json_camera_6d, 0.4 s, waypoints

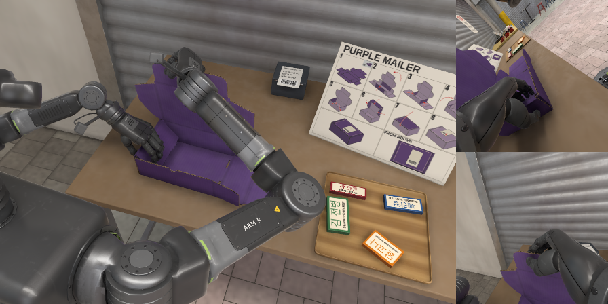R -154 -213 975, -60 6 80, 37 -86 34, 0, tips 16 43 122, 21 54 125, 3 54 124, -12 52 122, -27 54 109. L -247 15 1098, 10 70 71, -93 -17 31, 41, tips 15 -30 124, 21 -85 126, 4 -86 125, -12 -82 122, -27 -90 109. Base. Camera 1651, 1 -68 -74
{"right": {"position": [-0.154, -0.213, 0.975], "rotation": [-0.713, -0.499, -0.492, 0.370, -0.864, 0.341], "gripper": 0.000, "thumb": [0.016, 0.043, 0.122], "index": [0.021, 0.054, 0.125], "middle": [0.003, 0.054, 0.124], "ring": [-0.012, 0.052, 0.122], "little": [-0.027, 0.054, 0.109]}, "left": {"position": [-0.247, 0.015, 1.098], "rotation": [-0.340, 0.691, -0.638, -0.935, -0.174, 0.309], "gripper": 0.041, "thumb": [0.015, -0.030, 0.124], "index": [0.021, -0.085, 0.126], "middle": [0.004, -0.086, 0.125], "ring": [-0.012, -0.082, 0.122], "little": [-0.027, -0.090, 0.109]}, "base": [0.000, 0.000, 0.000]}

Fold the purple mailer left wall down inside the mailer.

{"right": {"position": [-0.154, -0.213, 0.976], "rotation": [-0.712, -0.500, -0.494, 0.370, -0.864, 0.341], "gripper": 0.000, "thumb": [0.017, 0.069, 0.108], "index": [0.019, 0.028, 0.109], "middle": [0.005, 0.047, 0.121], "ring": [-0.012, 0.050, 0.121], "little": [-0.027, 0.054, 0.109]}, "left": {"position": [-0.249, 0.013, 1.098], "rotation": [-0.340, 0.695, -0.634, -0.914, -0.086, 0.397], "gripper": 0.035, "thumb": [0.015, -0.032, 0.124], "index": [0.021, -0.082, 0.126], "middle": [0.004, -0.084, 0.125], "ring": [-0.012, -0.082, 0.121], "little": [-0.027, -0.090, 0.109]}, "base": [0.000, 0.000, 0.000]}
